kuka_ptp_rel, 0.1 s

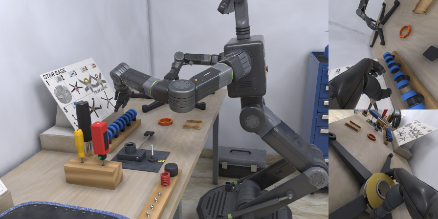R joints 50 62 -40 85 105 -76 -61, 483 -339 61, -2 7 -100, 32 95 7, 96, tips 17 -14 121, 22 112 121, 4 111 123, -13 109 121, -28 102 104. L joints 73 61 -58 90 105 -65 -78, 558 294 150, 44 0 -90, 0 100 0, 50, tips 15 -14 124, 21 -79 126, 4 -79 125, -13 -79 121, -27 -81 109. Torso joints 224. Base. Camera -66 1529 591, 30 -90 -32, -95 -30 -4

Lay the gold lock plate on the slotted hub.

R: PTP_REL {A1 -0.61, A2 -0.10, A3 0.27, A4 -0.49, A5 0.71, A6 0.31, A7 -0.83}
L: GRIP(49.8)
